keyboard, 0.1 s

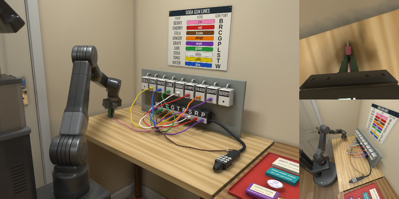R -249 486 1521, -17 95 26, 82 0 57, 8. Base. Camera 501, 0 24 97, 100 -1 0

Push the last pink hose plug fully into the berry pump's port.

> r11 e1 x8
